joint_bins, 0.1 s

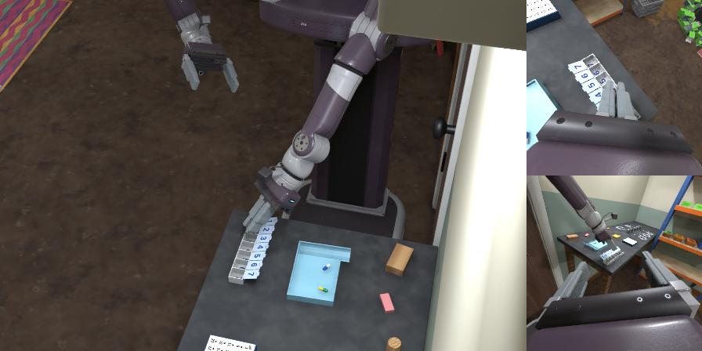R joints 78 53 41 107 -107 -75 137, 290 -283 219, 83 54 -14, 55 -75 37, 94. L joints -25 64 67 5 79 13 87, 582 -113 76, 49 -48 -73, -70 -71 -1, 7. Torso joints 845. Camera 1683 240 1379, -68 -20 -71, -26 97 -2

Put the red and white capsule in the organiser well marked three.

128 128 128 128 128 128 128 255 127 132 126 126 129 127 128 19 128
